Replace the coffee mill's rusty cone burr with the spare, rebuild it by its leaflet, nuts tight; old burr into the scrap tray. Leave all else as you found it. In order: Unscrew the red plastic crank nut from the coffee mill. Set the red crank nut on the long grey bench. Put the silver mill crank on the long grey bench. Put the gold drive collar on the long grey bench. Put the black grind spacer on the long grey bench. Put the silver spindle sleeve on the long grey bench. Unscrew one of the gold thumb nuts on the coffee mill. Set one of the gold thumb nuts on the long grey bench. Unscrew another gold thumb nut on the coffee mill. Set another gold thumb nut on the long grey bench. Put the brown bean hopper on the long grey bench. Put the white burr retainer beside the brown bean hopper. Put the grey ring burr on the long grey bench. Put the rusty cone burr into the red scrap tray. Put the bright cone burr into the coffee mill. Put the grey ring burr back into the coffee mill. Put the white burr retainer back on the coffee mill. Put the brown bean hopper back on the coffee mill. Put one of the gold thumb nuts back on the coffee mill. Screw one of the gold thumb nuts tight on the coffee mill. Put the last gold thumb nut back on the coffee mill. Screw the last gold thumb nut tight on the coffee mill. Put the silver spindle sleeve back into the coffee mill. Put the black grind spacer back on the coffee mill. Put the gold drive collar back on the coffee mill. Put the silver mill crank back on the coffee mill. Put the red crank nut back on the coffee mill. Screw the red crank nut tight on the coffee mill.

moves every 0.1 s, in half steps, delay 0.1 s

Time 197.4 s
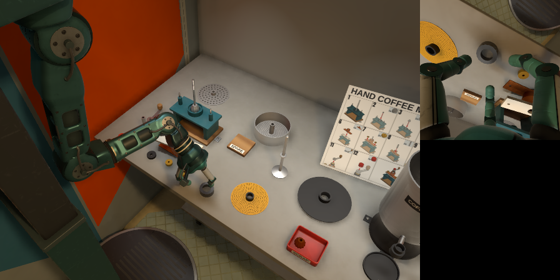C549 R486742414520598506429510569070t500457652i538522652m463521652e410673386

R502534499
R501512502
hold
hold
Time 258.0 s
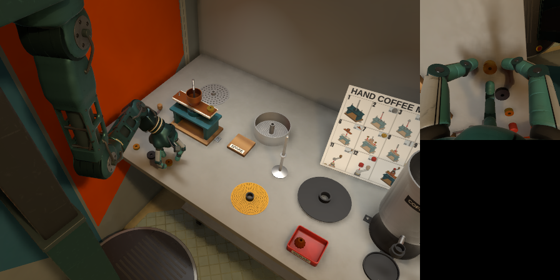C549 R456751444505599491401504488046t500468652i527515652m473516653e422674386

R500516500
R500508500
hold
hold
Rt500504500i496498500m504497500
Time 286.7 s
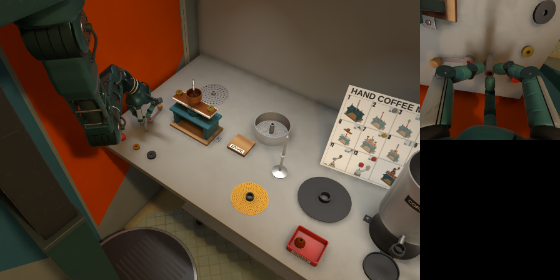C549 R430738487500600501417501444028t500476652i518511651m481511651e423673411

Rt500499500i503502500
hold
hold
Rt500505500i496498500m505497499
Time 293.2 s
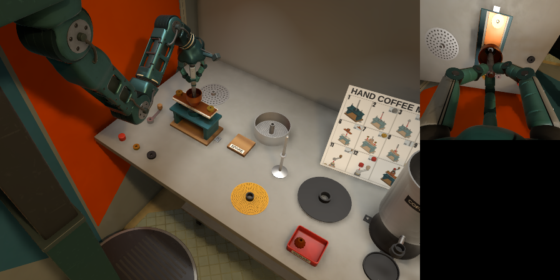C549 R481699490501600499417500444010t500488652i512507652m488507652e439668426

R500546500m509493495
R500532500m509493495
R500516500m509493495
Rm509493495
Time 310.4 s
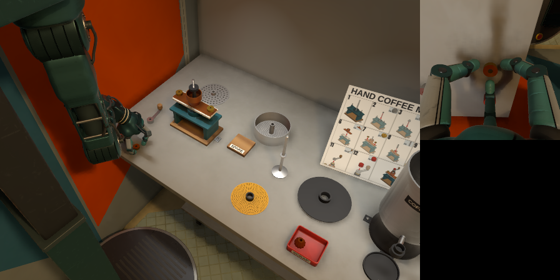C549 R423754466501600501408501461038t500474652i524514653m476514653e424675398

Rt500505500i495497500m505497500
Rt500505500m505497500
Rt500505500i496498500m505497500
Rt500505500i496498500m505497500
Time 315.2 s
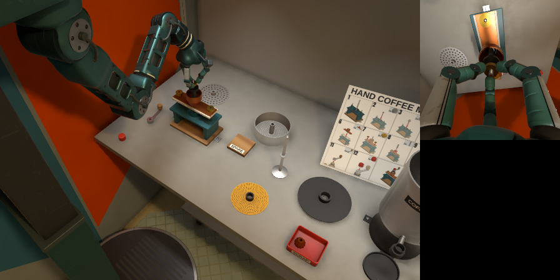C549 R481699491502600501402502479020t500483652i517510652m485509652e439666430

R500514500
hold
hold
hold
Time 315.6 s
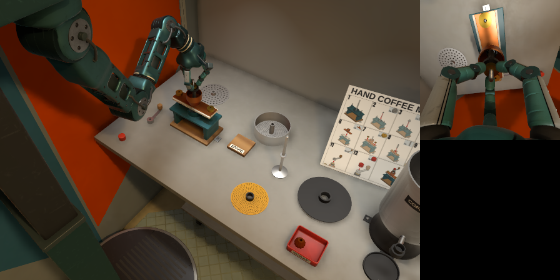C549 R481700490502600501402502479020t500483652i517510652m485509652e439666430

Rt500507497i491495496m509495496
Rt500502499i497498499m503498499
Rt500499500i501500500m499500500
Rt500499500m499501500
Rt500498500i502501500m499501500
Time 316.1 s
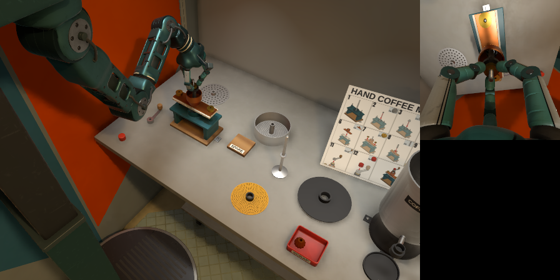C549 R481700490502600501402502479023t500482653i518511652m483510653e439666430

Rt500498500i502501500m498501500
Rt500493500i505503500m495503500
Rt500489500i511506500m491505500
Ri507504500
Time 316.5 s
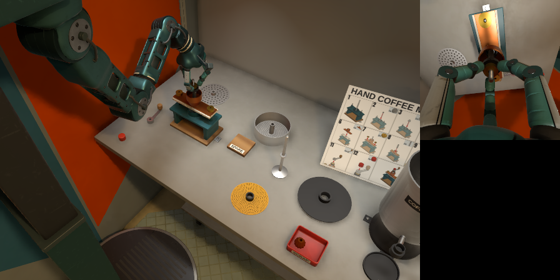C549 R481701491502600501402502479032t500476653i522513652m480512652e438666429

hold
Rt500498500
Rm499501500
R500494500
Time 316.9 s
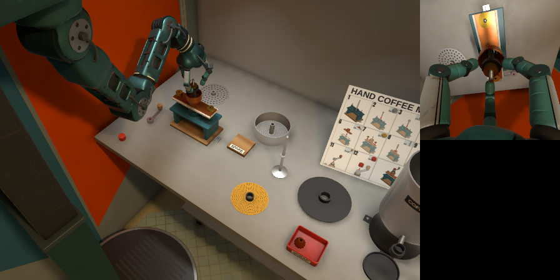C549 R481701490502600501402502479046t500469653i527516652m474515653e439666429

R498466501
R496434501
R480424503
R459434509498502501500
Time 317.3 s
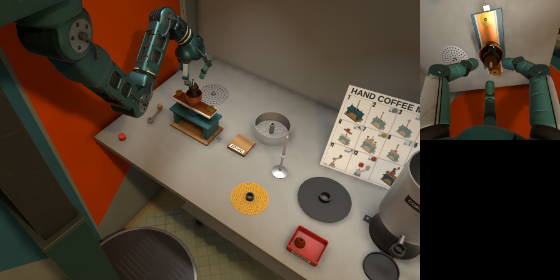C549 R479689491502600501402502479046t500469653i528516652m473515653e439665433

R431468515
R413504520
R411534518
R419552518
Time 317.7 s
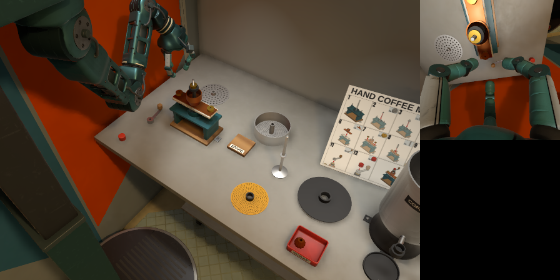C549 R462688494502600500402502480046t500469653i528516652m473515653e432665435

R431566515501502502500
R440574512
R447580511
R449584513501500502500
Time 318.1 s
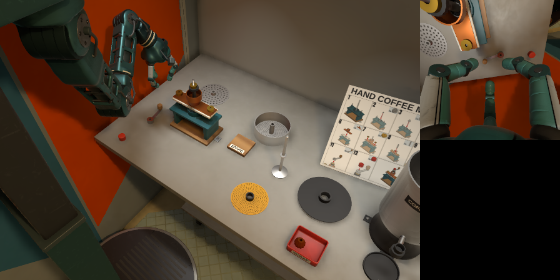C549 R448704497502600500402502481046t500469653i528516652m473515653e426667431

R451584512
R452584509
R456586508501502502500
R462586508
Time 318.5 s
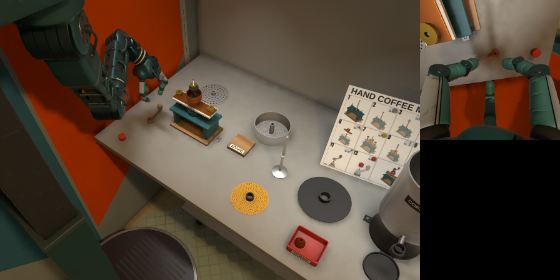C549 R437723499501600500402501482046t500469653i528516652m473515653e423667430

R475582507
R484578504
R493566503
R498552501
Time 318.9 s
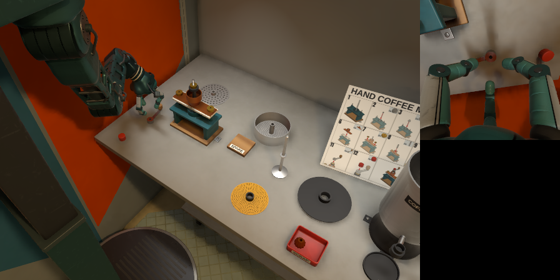C549 R433740500501600500402500482046t500469653i528516652m473515653e421666433

R500528500
hold
hold
R499524498
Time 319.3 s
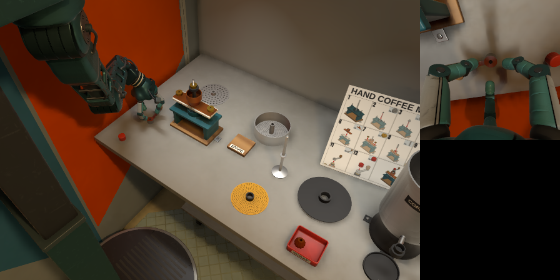C549 R433743500500600500402500482046t500469653i528516652m473515653e421665435

R499550496500502500500
R499550496
R500534500500502500500
R500518500
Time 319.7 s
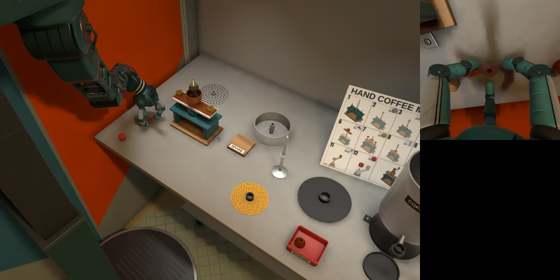C549 R433753500500600500401500483046t500469653i528516652m473515653e421662440

hold
hold
hold
hold
Rt500505500i497498501m504498500
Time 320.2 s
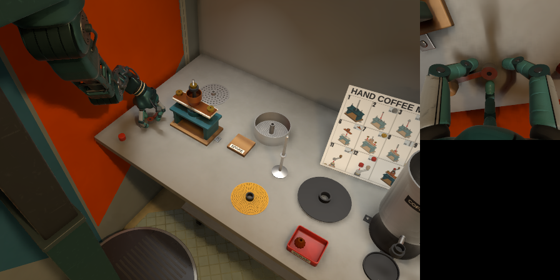C549 R433754500500600500401500483046t500469653i528516652m473515652e420662440

hold
Rt500505500i496498500m504498500
Rt500505500i495497500m504497500
Rt500505500i495497500m504498500
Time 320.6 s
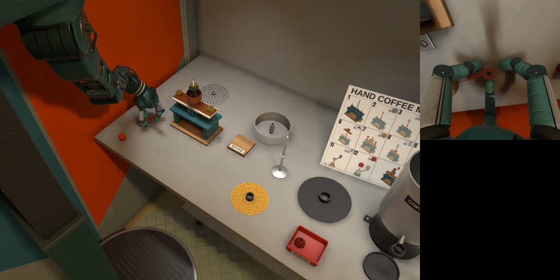C549 R433754500500600500401500483035t500475653i524514653m478513652e420662440

Rt500505500i495497500m504497500
Rt500505500i495497500m504497500
Rt500505500i495497500m504497500
Rt500500499i495497500m500500499
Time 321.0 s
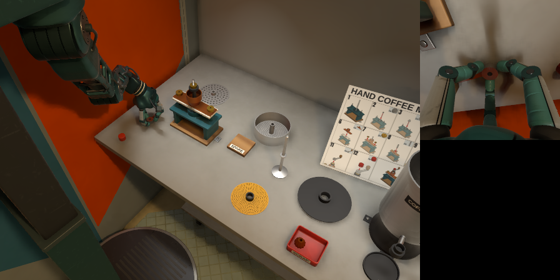C549 R433754500500600500401500483025t500480653i518510653m481511653e420662440

Rt500504498i496497498m505497498
Rt500512495i487493493m514492493
Rt500519491i480488487m522487487
R503482501t500515493i484491490m518489490
R503448501500504500500i484491491
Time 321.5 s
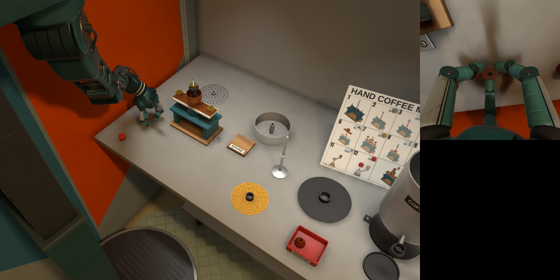C549 R433753500500600500401500483022t500482652i516509652m482510652e421663439

R504420499500506500500
R507406497500506500500t500515493i483490491m519489490
R515402494500506500500t500517492i481489489m521487488
R521402494500506500500t500519490i479488487m523486486
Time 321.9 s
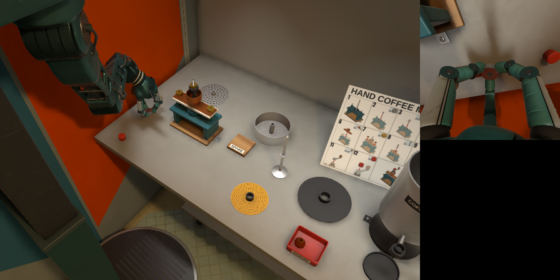C549 R434736500500600500401500487022t500482652i516509652m483510652e422667432

R526406495497506499500t500520490i478487486m524486485
R530406495497506499500
R532406494500506500500
R533406492500506500500
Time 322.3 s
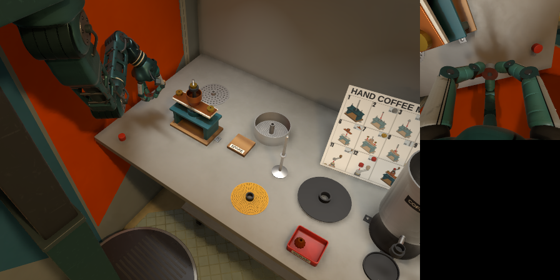C549 R440715498501600500400501492021t500482652i516509652m483510652e424667432

R537408490500506500500
R545412489500506500500
R558424489497508499500
R572438486497508499500
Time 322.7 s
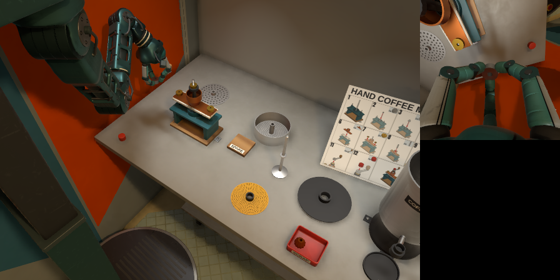C549 R449695496500600501400500497021t500482652i516509652m483510652e428664436

R585456481500508500500
R592474478500506500500
R590486479499506498500
R581494482499506498500
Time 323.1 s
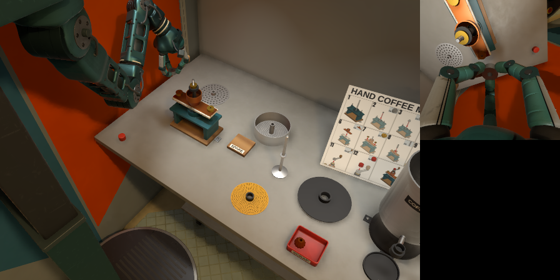C549 R468687492500600500400500502021t500482652i516509652m483510652e437663438

R561506486
R538520492
R519522495
R506512498502502499500
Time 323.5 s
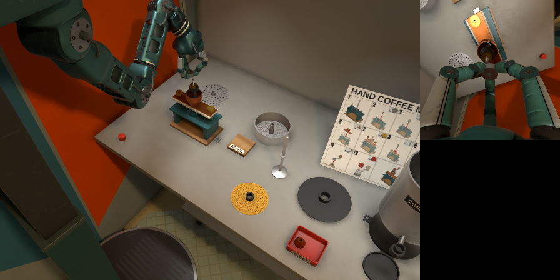C549 R480689490500600499400500504021t500482652i516509652m483510652e441663436

hold
hold
Rm524485485
R500502500503500497500m524485485
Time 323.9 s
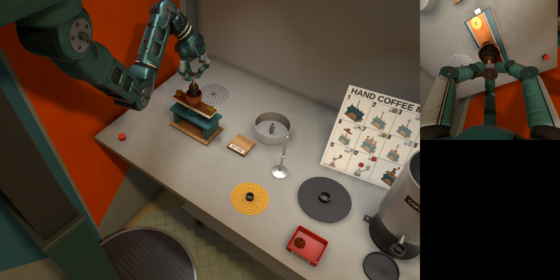C549 R480690490500600500400500505021t500482652i516509652m483510652e440663436

R502506499511500489500m524485485
R501508497513500489500m523485485
R499506498506500493500i478488487m523485485
R500508500m523485485
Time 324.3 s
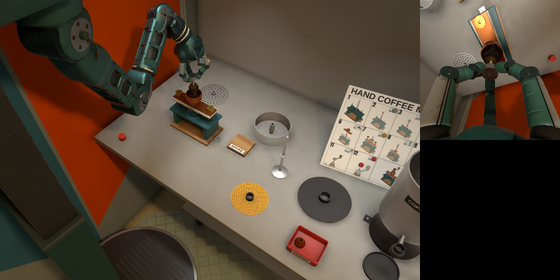C549 R481691490506600507400506505021t500482652i516509652m483510652e438665432

R500512500m523485485
R500510500m523485485
R500504500m523485485
Rm523485485
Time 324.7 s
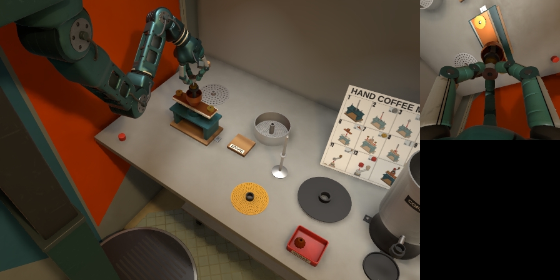C549 R481693490507600506400506505021t500482652i516509652m483510652e438666431

Rm523485485
Rm523484485
R500508500m523484485
R500524500m523484485
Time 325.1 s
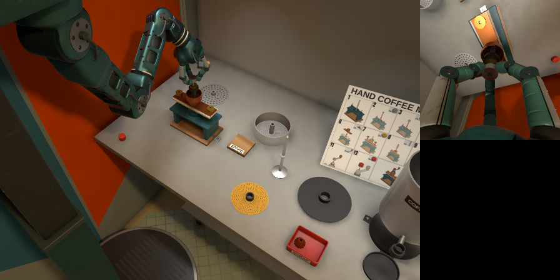C549 R481694490507600507400506505021t500482652i516509652m483510652e438666431

R500528500i478488487m523484485
R500518500i478488487m523484485
R500508500i478488487m523484485
Ri478488487m523484485
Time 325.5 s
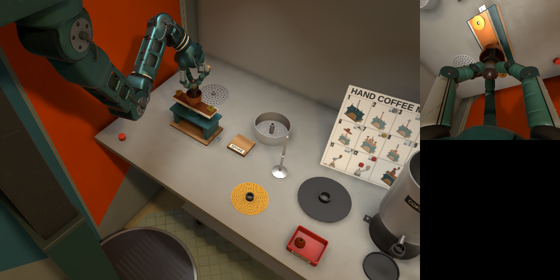C549 R481698490507600506400506505021t500482652i516509652m483510652e437667430

Ri478488487m523484485
Ri478488487m523484485
Ri478488487m523484485
Rt500510496i488494495m512492494
Rt500499500i499500500m501500500
Ri501500500m499500500
Rt500499500i501501500m499501500
Rt500499499i501501499m499501499
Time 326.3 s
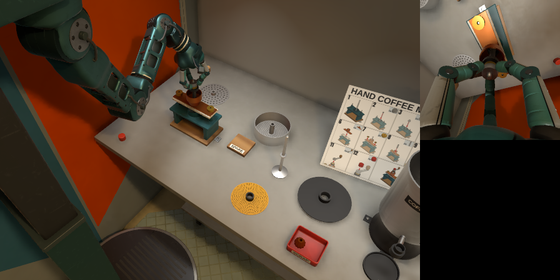C549 R481698490507600507400506505025t500479653i518510652m481511653e437667430

Rt500498499i502501499m498501499
Rt500491500i508505500m493504500
Rt500490500i510506500m492504500
Ri507504501
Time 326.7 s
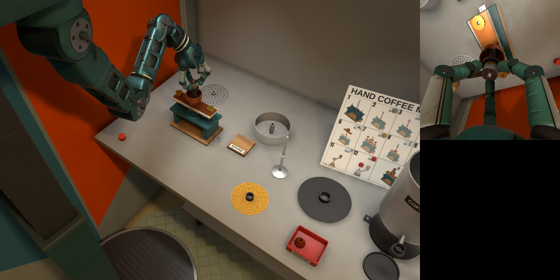C549 R481698490507600507400506505040t500471652i524514652m475514652e437667430

Rt500497500
R500480500500496500500
R500444500498490501500
R482428498498486501500
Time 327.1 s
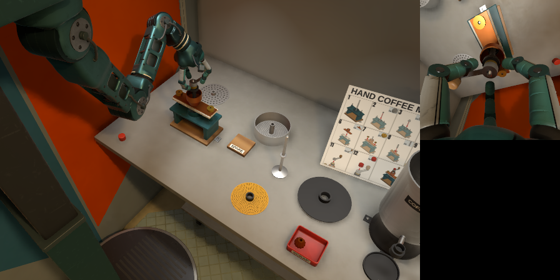C549 R481693490506600506400506502047t500469652i528516652m473516652e438666431

R450440493498482501500m500500501
R422468486496480501500
R406500484496480501500
R403526485497480503500
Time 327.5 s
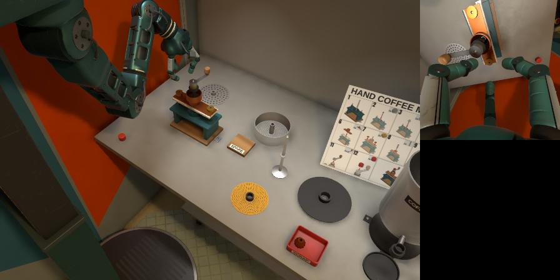C549 R466685487505600506401506487047t500468652i527516652m472516653e432667430

R407542486497480503500
R413554485497482503500
R420564487497482503500
R423570488496482501500
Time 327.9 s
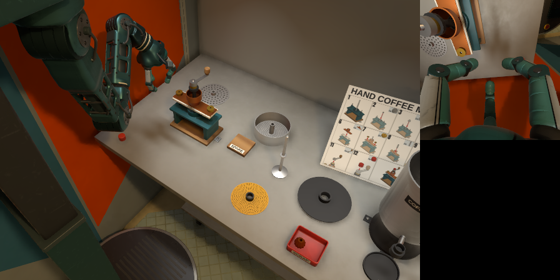C549 R446697484503600504404504473047t500468652i527516652m473516653e425671419

R423572488496482501500
R425570488499482503500
R425570488499482503500
R425570488499482503500
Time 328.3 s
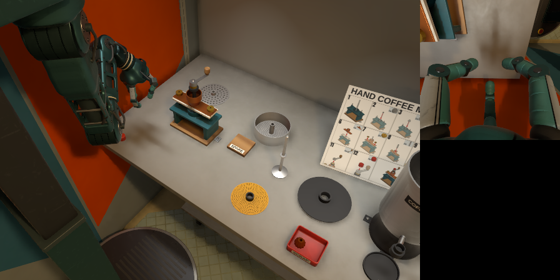C549 R429712481502600502408503460047t500468652i527516652m473516653e422673410

R425572488497482503500
R429574488497482503500
R434576490499482503500
R445580491499486503500
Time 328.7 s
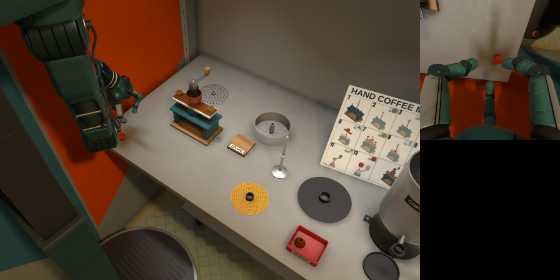C549 R414729478501600500415501448047t500468652i527516652m473516653e420674407

R461582493499492503500
R478576498501496502500
R491564499
R497542499
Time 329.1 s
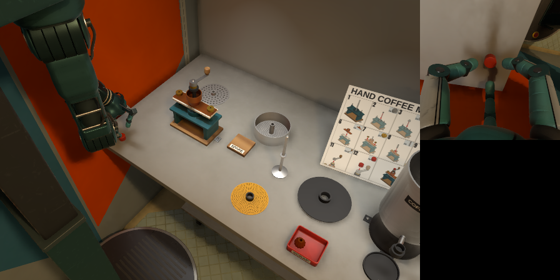C549 R408745477501600500417500444047t500468652i527516652m473516653e419673409

R502518499
hold
hold
hold
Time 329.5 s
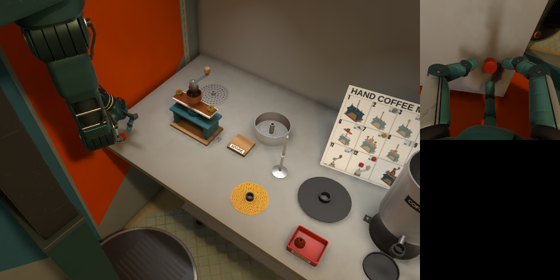C549 R408748477500600500417500444047t500468652i527516652m473516653e419673409

R498514501
R496526501
R496526501
R498518501
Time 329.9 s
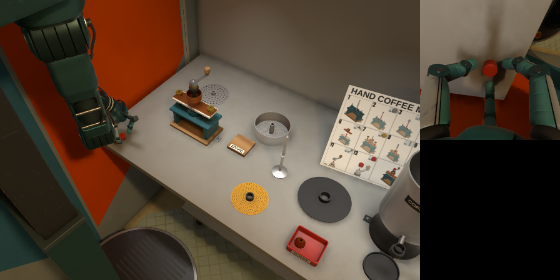C549 R408752477500600500417500444047t500468652i527516652m473516653e418673410

R500510500
hold
hold
hold
Rt500505500i496497500m505497500
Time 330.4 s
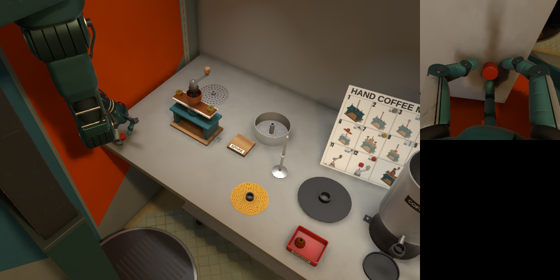C549 R408753477500600500417500444047t500468652i527516652m473516653e418673411

hold
Rt500505500i496497500m505497500
Rt500505500i496497500m505497500
Rt500505500i496497500m505497500
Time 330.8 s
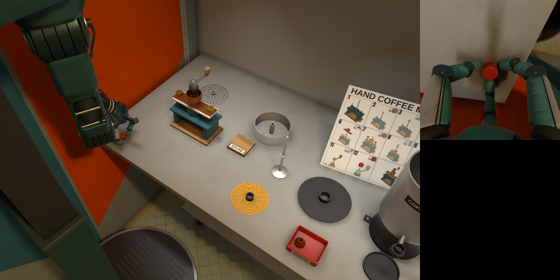C549 R408753477500600500417500444034t500475652i523513653m478512653e418673411

Rt500505500i496497500m505497500
Rt500505500i495497500m505497499
Rt500505500i495497500m505497499
Rt500501499i499499499m502499499
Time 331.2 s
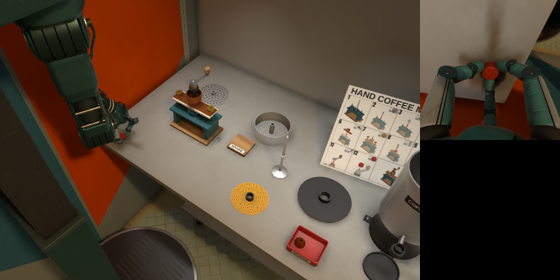C549 R408753477500600500417500444024t500480653i518511653m483510653e418673411

Rt500504498i494497497m507496497
Rt500508496i489494494m512493494
Rt500511495i486492493m515491492
R500482500
R503448501500502500500m514492493
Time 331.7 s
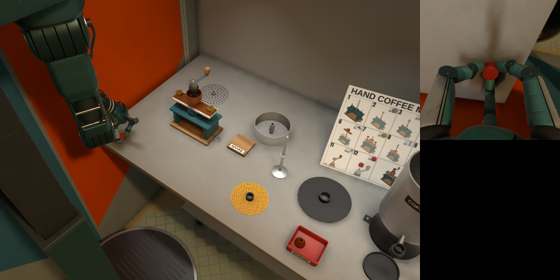C549 R408753477500600500417500444022t500481652i517510652m484509652e418673410

R511422502500504500500
R523410504500506500500
R538410505499506498500
R552416508499506498500
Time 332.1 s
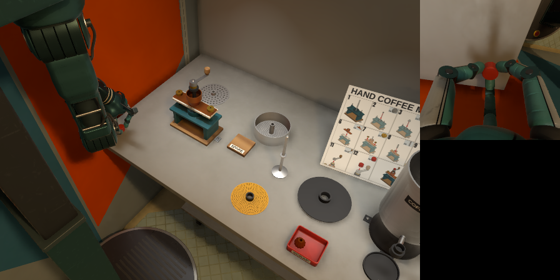C549 R411736478500600500415501447022t500481652i517510652m484509652e420674407

R564424510498504501500
R571430512498504501500
R573432511499506498500
R573432511499506498500
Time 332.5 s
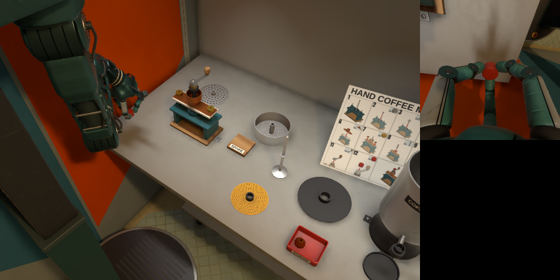C549 R425719480500600500413500450022t500481652i517510652m484509652e422674408

R571432514499504498500
R571434514499504498500
R573434511500506500500
R573434511500506500500
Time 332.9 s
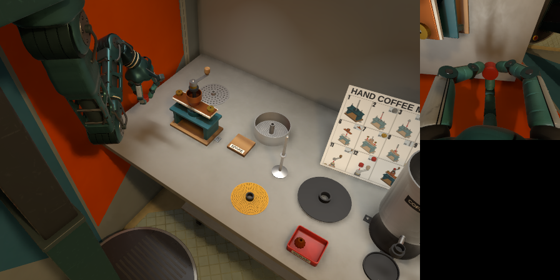C549 R441704483500600500412500453022t500481652i517510652m484509652e425672416

R575436512499504498500
R580442513499504498500
R587452515499506498500
R589464516500506500500
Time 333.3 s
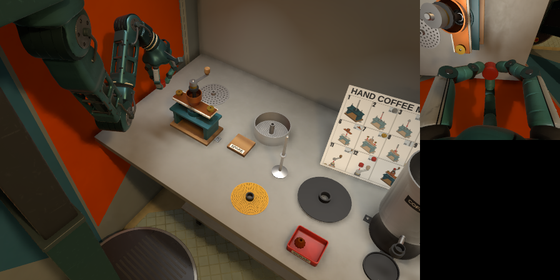C549 R458691486500600500410500457022t500481652i517510652m484509652e432669426

R588474514500504500500
R581484512499504498500
R564498510501504497500
R539516507
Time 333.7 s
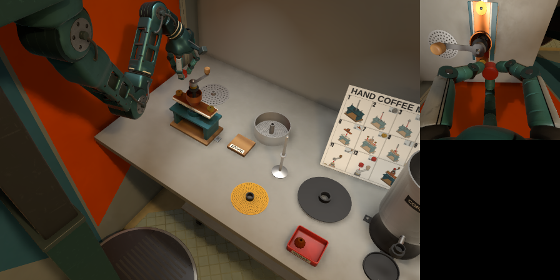C549 R476686489500600499408500460022t500481652i517510652m484509652e440665432

R518522504
hold
hold
R500500500
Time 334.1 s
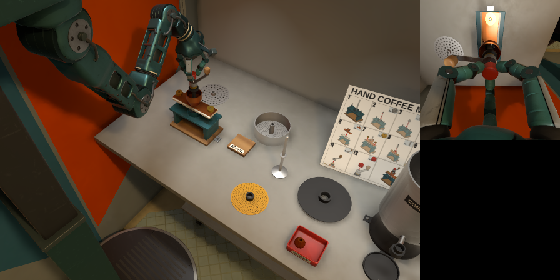C549 R480689490501600500408500460022t500481652i517510652m484509652e440665431

hold
R502502499
R502506499
R502508499
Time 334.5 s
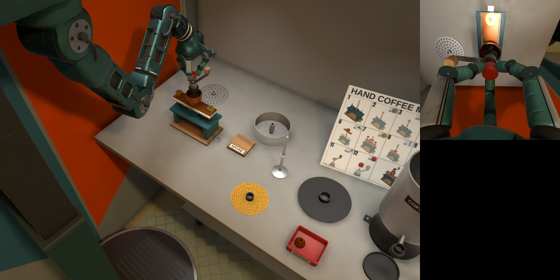C549 R480690490501600500408501460022t500481652i517510652m484509652e440665431

R500508500
R500508500
R500510500
R500510500
